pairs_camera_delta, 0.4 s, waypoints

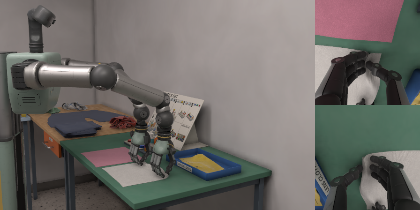R 26 289 1563, -2 99 16, -87 6 -49, 15, tips 0 -20 146, 23 15 147, 0 13 147, -23 15 147. L -78 267 1715, -2 99 17, 86 -7 50, 0, tips 0 5 138, 23 -12 144, 0 -12 144, -23 -10 143. Base. Camera 566, 0 -99 -17

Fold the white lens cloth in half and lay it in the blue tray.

R: position x=-2 y=+3 z=-1 rotation rx=-0.2 ry=-0.1 rz=+0.4 grip=-15 thumb thumb_x=+0 thumb_y=+9 thumb_z=+0 index index_x=+0 index_y=-8 index_z=+0 middle middle_x=+0 middle_y=-8 middle_z=+0 ring ring_x=+0 ring_y=-8 ring_z=+0 | L: position x=+0 y=+0 z=-1 rotation rx=-0.4 ry=+0.0 rz=+0.2 thumb thumb_x=+0 thumb_y=+0 thumb_z=+2 index index_x=+0 index_y=+3 index_z=+0 middle middle_x=+0 middle_y=+4 middle_z=+0 ring ring_x=+0 ring_y=+2 ring_z=+1 | base forward=+0 left=+0 turn_left=+0.0
